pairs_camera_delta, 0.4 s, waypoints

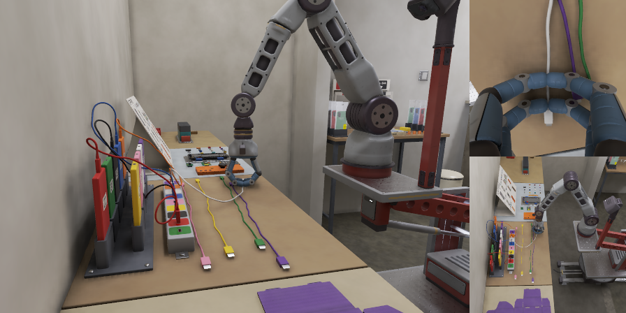R 27 93 1050, 0 99 11, -100 0 3, 0, tips 19 -6 131, 18 5 131, -18 8 130, -18 -8 130. Base. Camera 310, 0 -98 -21

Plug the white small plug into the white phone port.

position x=+0 y=-9 z=-4 thumb thumb_x=+0 thumb_y=+11 thumb_z=-7 index index_x=+0 index_y=-16 index_z=-10 middle middle_x=+0 middle_y=-13 middle_z=-8 ring ring_x=+0 ring_y=+13 ring_z=-8 | base forward=-1 left=+0 turn_left=+0.0
